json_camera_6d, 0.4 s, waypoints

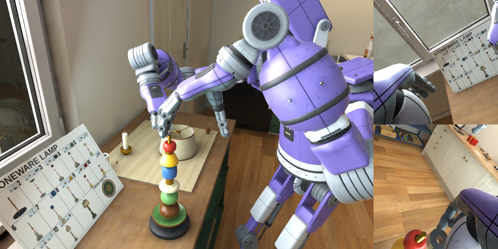R -69 22 782, -2 89 45, 42 41 -81, 16, tips 16 25 107, 17 67 108, 7 44 64, -10 42 57. L 17 9 532, -3 90 44, 100 7 -7, 96, tips 15 12 123, 21 -106 124, 4 -106 125, -13 -107 122. Base. Camera 722, 3 -90 -44
{"right": {"position": [-0.069, 0.022, 0.782], "rotation": [0.906, -0.175, 0.386, 0.423, 0.411, -0.808], "gripper": 0.016, "thumb": [0.016, 0.025, 0.107], "index": [0.017, 0.067, 0.108], "middle": [0.007, 0.044, 0.064], "ring": [-0.010, 0.042, 0.057]}, "left": {"position": [0.017, 0.009, 0.532], "rotation": [0.089, -0.433, 0.897, 0.996, 0.067, -0.066], "gripper": 0.096, "thumb": [0.015, 0.012, 0.123], "index": [0.021, -0.106, 0.124], "middle": [0.004, -0.106, 0.125], "ring": [-0.013, -0.107, 0.122]}, "base": [0.000, 0.000, 0.000]}

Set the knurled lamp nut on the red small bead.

{"right": {"position": [-0.075, 0.029, 0.770], "rotation": [0.913, -0.158, 0.377, 0.408, 0.412, -0.815], "gripper": 0.001, "thumb": [0.016, 0.028, 0.106], "index": [0.018, 0.063, 0.106], "middle": [0.006, 0.044, 0.064], "ring": [-0.010, 0.041, 0.058]}, "left": {"position": [0.017, 0.009, 0.532], "rotation": [0.089, -0.434, 0.897, 0.995, 0.068, -0.066], "gripper": 0.096, "thumb": [0.015, 0.012, 0.123], "index": [0.021, -0.106, 0.124], "middle": [0.004, -0.106, 0.125], "ring": [-0.013, -0.107, 0.122]}, "base": [0.000, 0.000, 0.000]}
